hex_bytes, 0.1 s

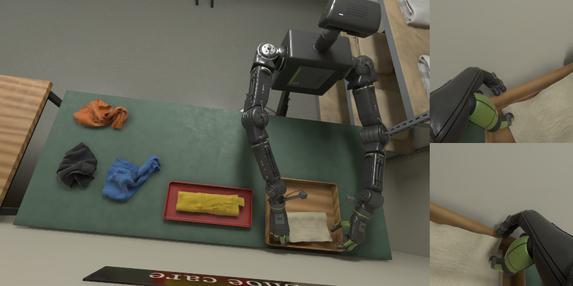R 374 941 -67, 30 88 -36, -10 -35 -93, 42, tips 15 18 124, 24 75 125, 7 75 125, -10 40 66, -21 39 60. L 601 931 -89, -39 87 -30, 9 36 93, 42, tips 15 -18 124, 23 -75 125, 6 -75 125, -10 -41 66, -21 -39 59. Base. Camera 1005, 8 94 33, 100 -8 0

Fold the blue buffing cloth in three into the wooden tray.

82B7E97498477ED8109038008008008008008008008008008008008008008008008338117437DD8097F28F0800800800800800800800800800800800800800800800800800800
